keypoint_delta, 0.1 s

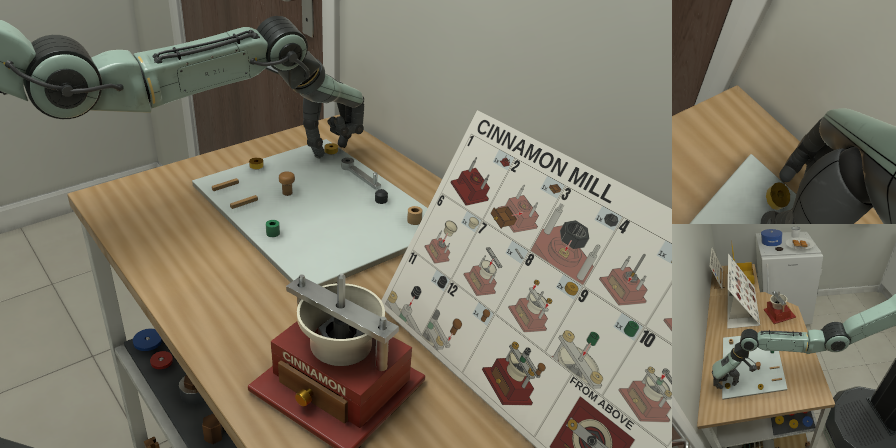R -12 636 1236, 0 100 0, 75 0 67, 22, tips 19 27 149, 20 85 150, 8 52 90, -14 48 80. Base. Camera 668, 0 55 83, 100 0 0

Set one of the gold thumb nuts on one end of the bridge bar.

R500500500504500503497500497t500504500i500498500m500500499r500500500 B500500500
